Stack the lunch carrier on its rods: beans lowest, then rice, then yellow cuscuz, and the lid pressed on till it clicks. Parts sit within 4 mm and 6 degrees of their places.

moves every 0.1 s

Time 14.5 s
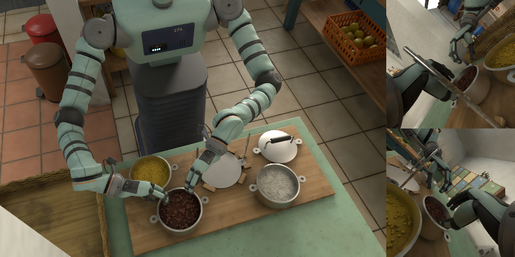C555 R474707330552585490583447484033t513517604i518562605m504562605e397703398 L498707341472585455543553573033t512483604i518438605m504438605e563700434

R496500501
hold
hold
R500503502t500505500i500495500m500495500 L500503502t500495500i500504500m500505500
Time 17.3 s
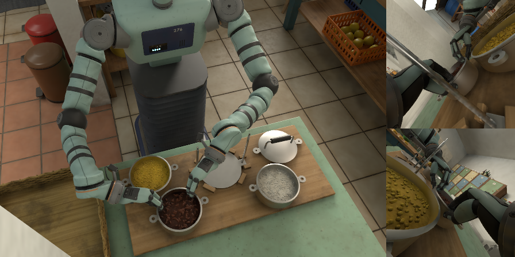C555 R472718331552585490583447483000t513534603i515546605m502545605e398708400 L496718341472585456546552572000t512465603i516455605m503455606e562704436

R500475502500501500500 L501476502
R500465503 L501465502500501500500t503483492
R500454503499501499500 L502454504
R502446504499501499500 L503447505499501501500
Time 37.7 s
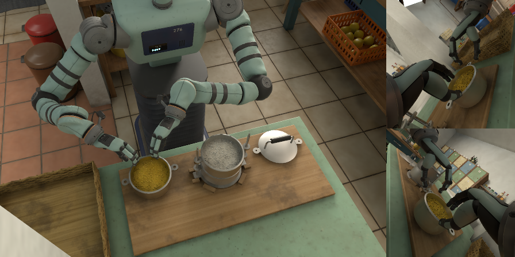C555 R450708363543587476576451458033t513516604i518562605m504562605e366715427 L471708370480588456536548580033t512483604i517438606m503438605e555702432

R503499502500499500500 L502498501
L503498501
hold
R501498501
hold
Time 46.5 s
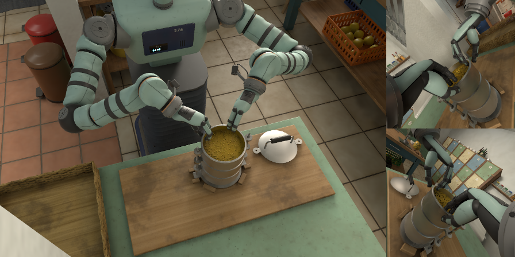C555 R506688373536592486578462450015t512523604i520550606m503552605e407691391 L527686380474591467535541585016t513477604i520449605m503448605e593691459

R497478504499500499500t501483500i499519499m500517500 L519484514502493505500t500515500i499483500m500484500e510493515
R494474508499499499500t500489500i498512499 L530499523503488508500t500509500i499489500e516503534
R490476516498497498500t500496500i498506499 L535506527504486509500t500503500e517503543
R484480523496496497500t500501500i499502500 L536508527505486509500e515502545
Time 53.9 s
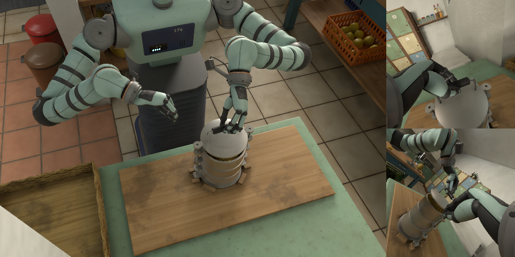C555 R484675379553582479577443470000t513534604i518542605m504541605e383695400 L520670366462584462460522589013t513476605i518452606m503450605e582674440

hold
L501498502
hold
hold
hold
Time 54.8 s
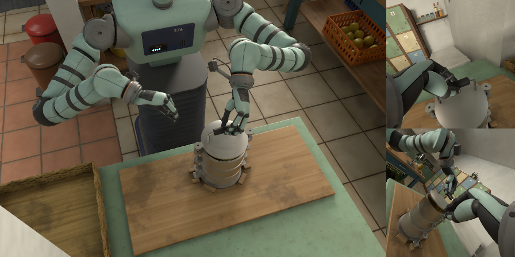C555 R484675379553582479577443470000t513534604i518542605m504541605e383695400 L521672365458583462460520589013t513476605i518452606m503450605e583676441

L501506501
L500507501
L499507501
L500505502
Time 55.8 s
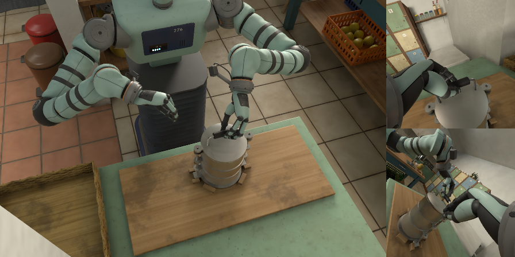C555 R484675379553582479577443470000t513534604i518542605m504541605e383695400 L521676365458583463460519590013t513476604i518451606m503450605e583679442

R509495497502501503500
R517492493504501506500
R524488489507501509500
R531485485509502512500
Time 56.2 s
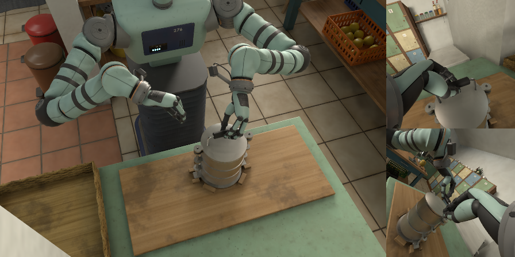C555 R490673376547587483580450467000t513534604i518542605m504541605e392686393 L520676365458583463460520590013t513476604i518451606m503450605e583679442

R536484483510502514500e549463480
R538485482510502514500
R537489483509502512500
R531498486505501508500
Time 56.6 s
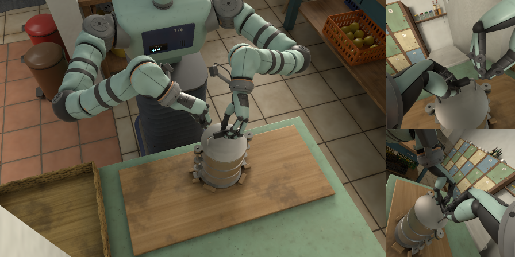C555 R505668368528596497587473458000t513534604i518542605m504541605e413670387 L521676365458583463460519590013t513476604i518452606m503451605e583679442

R522507490502501503500 Lt501485495i498511496m501503499
R512510494
R505509498
R501509500
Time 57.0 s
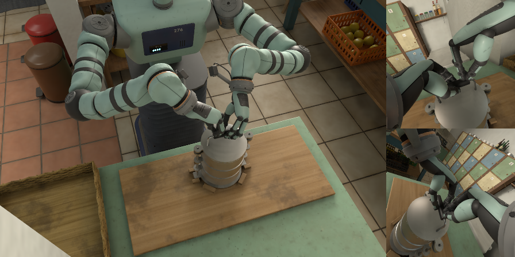C555 R513671364523597501588479457000t513534604i518542605m504541605e420670387 L520676365458583463460519590013t513476604i517451606m504450605e583679442

R500510501t501507498i499495498m500499499
R500513500t502514495i499490496m500496498
R501516499t503520492i499486494m500493497
hold
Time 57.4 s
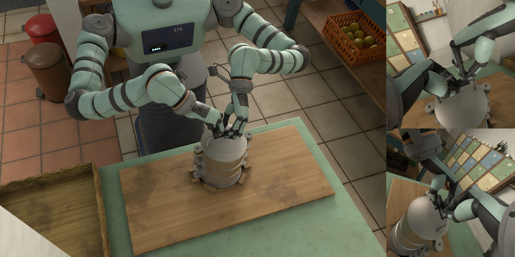C555 R513672364524597500587478457000t512536604i518542605m504542605e419671387 L520676366458583463460520590013t512475604i517451606m504450606e583679442

hold
Rm501493497
hold
hold
R502510498
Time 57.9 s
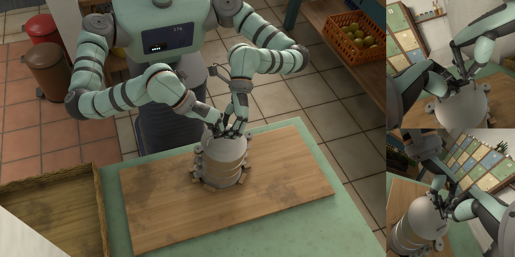C555 R513672365524597499587478457000t512536604i515542605m504542604e419671387 L520676366458583463460520590013t512475604i517450606m504449606e583679442

R501503498
R496492499500500499500
R489480501498500496500
R480473506496501492500t504517492i501488494m500496498
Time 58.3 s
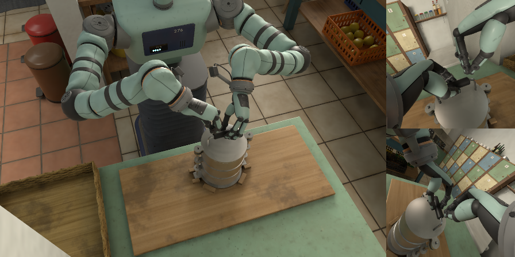C555 R510667364528596498586474457000t511536604i515541605m504540604e417670387 L521676365458583463460519590013t513476604i516452606m504451605e583679442

R473476508496501489500t504517493i501488495 L500497502
R477484506497501491500t503515494i501490496 L500496502
R486491503498501495500 L500496501
R495495502499500498500t503511496i499494497m501498499
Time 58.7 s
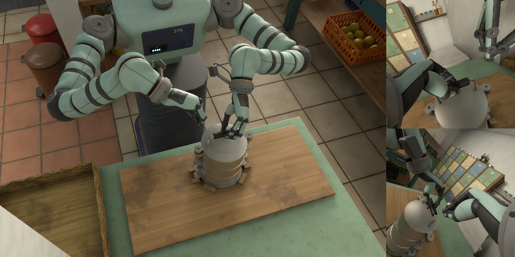C555 R502661366538592493582463457000t511537604i520538604m503540604e407671387 L521676365458583463460519590013t512476604i516452606m504451605e583679442

Rt502508497i498497498 L500496502
Rt502504499i498499500m500499500
Rt502501500i499501500m500499500
Rt501500500i500502501m500500501
R499499502
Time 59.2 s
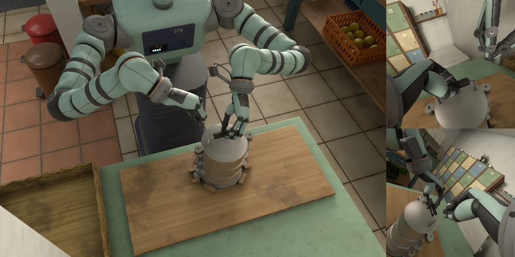C555 R502661366538592493582463457000t511535604i518540605m503541605e407671388 L521676365458583463460519590013t511476604i516452606m504450605e583679442

R498499502t501502499 Lt504485496i501510496m500502499
Rm500500499
hold
Rt501503499i500499499m500499499
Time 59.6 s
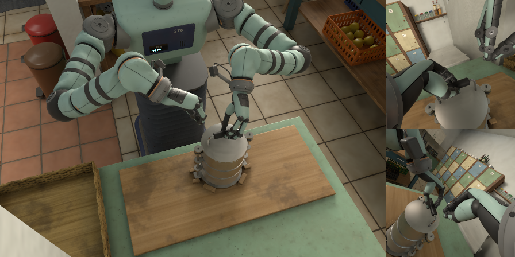C555 R502661366538592493582463457000t511535604i518542605m503542605e406671388 L521676365458583463460519590013t512477604i518452605m504450605e583679442

Ri500498499
Rt501503499
Rt501501499i500501500m500501500 Lt502492498i499505498m500501499
Rt501491501i501509502m500510501 Lt500499500i500499500m500501500
R498499502t500480501i500520501m500518501 L501495503t500501500m500499500
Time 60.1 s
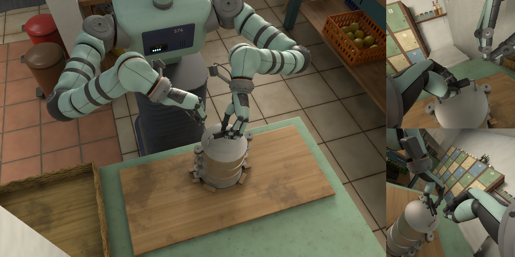C555 R502661366538592493582463457000t512534604i519544606m503544605e406671388 L521675365458583463460520590014t512477605i518451605m504450605e583678442

R496498501t500478501i500522500m500521500 L503492504t500501500i500498500m500498500
R493497501499500499500i499516499 L506488507500501500500t500502500i500498500m500498500
R489496501498500499500t501493499i499508499m500508499 L511483510t500503500i500497500m500497500
R485495500497500498500 L518479514498503498500t501508500i500489500m500491500
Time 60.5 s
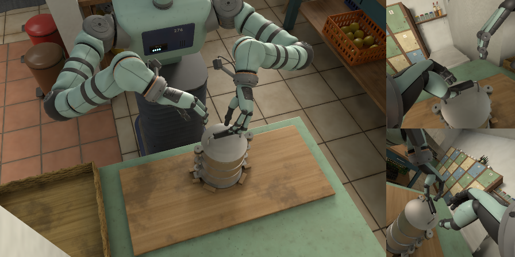C555 R499660366539592491582461458038t512514605i518565606m503564605e403672388 L524670368457583463461520590019t512479605i518449605m504447606e586676444

R480494500497499497500t501499500 L527477520496506495500t501510500i500485500m500487500
R476493500496499497500e483509505 L533479523495509494500t501507500
R473491500496500497500 L536482524494511493500t500503500
R473492500496500497500 L537484524494512492500e519505534
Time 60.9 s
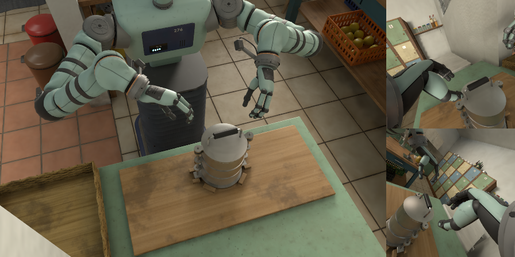C555 R489657365543589486580455461040t513513605i518566605m503565605e395675391 L538662377460583462475530592040t512487605i518435605m504435606e596673457

R475493500496499497500 L537484524494511492500e516506532
R478494499497499498500 L533485522495510493500t500499500
R482495499497500498500 L528488518496509494500
R487495500 L521490513496507495500
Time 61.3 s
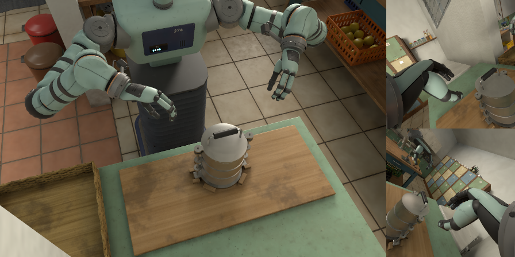C555 R480655365547587482579450464040t513513605i518566605m503565605e386677394 L551656385463584461491538592040t512487605i518434605m504434606e602675471

R492497501499499499500 L513494509498504497500
R496498501 L506496505499502498500
R498498500 L502498502
hold
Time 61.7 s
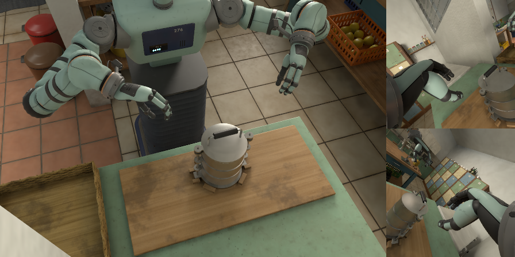C555 R477654364548586481578448465040t513513605i518566605m503565605e385677395 L557654388464585460499542591040t512487605i518434605m504434606e603675474

hold
L499498502
hold
hold
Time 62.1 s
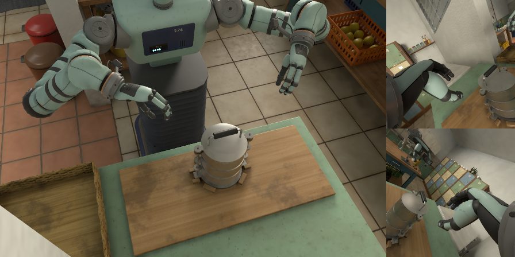C555 R477654364548586481578449465040t513513605i518566605m503565605e385677395 L557654388464585461499542591040t512487605i518434605m504434606e603675474

L498499501
hold
L499498501
hold
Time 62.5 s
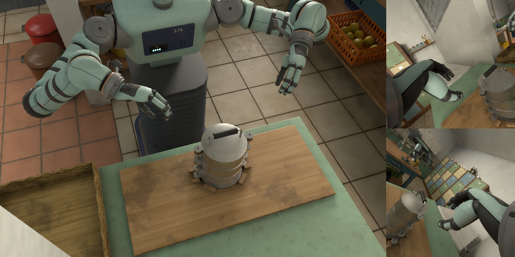C555 R477654364548586481578449465040t513513605i518566605m503565605e385677395 L556654388464585461499542591040t512487605i518434605m504434606e603675474

hold
hold
hold
hold
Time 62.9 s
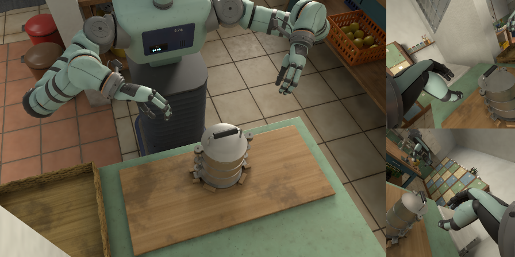C555 R477654364548586481578449465040t513513605i518566605m503565605e385677395 L556654388464585461498542591040t512487605i518434605m504434606e603675474

hold
hold
hold
hold
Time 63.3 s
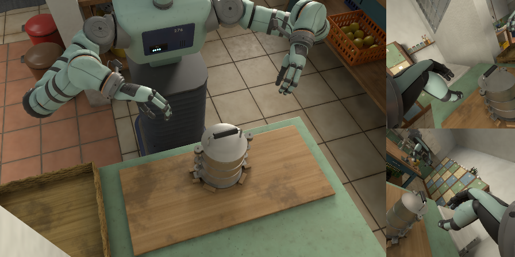C555 R477654364548586481578449465040t513513605i518566605m503565605e385677395 L556654388464585461498542591040t512487605i518434605m504434606e603675474

done
